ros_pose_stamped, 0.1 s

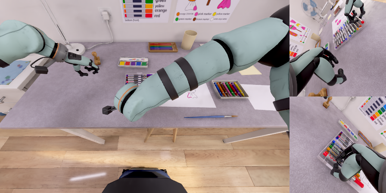R 501 51 13, 0 7 -100, 100 0 0, 0, tips 15 29 91, 16 46 92, 6 38 53. L 619 249 70, 9 3 -100, -33 94 0, 10, tips 15 -23 90, 15 -56 91, 5 -36 62. Base. Head 0 33. Camera 288 1 389, 55 0 -84, 0 -100 0
right_pose: {position: {x: 0.5012, y: 0.0514, z: 0.0134}, orientation: {x: -0.707, y: -0.706, z: -0.024, w: 0.024}}
right_gripper: {position: 0.0003}
right_thumb: {thumb_x: 0.0146, thumb_y: 0.0291, thumb_z: 0.0908}
right_index: {index_x: 0.0155, index_y: 0.0462, index_z: 0.0915}
right_middle: {middle_x: 0.0055, middle_y: 0.0379, middle_z: 0.0529}
left_pose: {position: {x: 0.6187, y: 0.2487, z: 0.0703}, orientation: {x: -0.168, y: 0.985, z: 0.006, w: 0.046}}
left_gripper: {position: 0.0100}
left_thumb: {thumb_x: 0.0147, thumb_y: -0.0234, thumb_z: 0.0905}
left_index: {index_x: 0.0147, index_y: -0.0557, index_z: 0.0913}
left_middle: {middle_x: 0.0052, middle_y: -0.0363, middle_z: 0.0625}
base: {forward: 0.0000, left: 0.0000, turn_left: 0.000}
head: {pan: -0.001, tilt: 0.576}

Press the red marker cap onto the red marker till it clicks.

right_pose: {position: {x: 0.5013, y: 0.0517, z: 0.0137}, orientation: {x: -0.707, y: -0.706, z: -0.024, w: 0.024}}
right_gripper: {position: 0.0000}
right_thumb: {thumb_x: 0.0156, thumb_y: 0.0341, thumb_z: 0.0888}
right_index: {index_x: 0.0166, index_y: 0.0412, index_z: 0.0885}
right_middle: {middle_x: 0.0055, middle_y: 0.0382, middle_z: 0.0536}
left_pose: {position: {x: 0.6187, y: 0.2490, z: 0.0702}, orientation: {x: -0.168, y: 0.985, z: 0.006, w: 0.046}}
left_gripper: {position: 0.0101}
left_thumb: {thumb_x: 0.0144, thumb_y: -0.0228, thumb_z: 0.0904}
left_index: {index_x: 0.0147, index_y: -0.0555, index_z: 0.0912}
left_middle: {middle_x: 0.0051, middle_y: -0.0361, middle_z: 0.0619}
base: {forward: 0.0002, left: -0.0001, turn_left: 0.000}
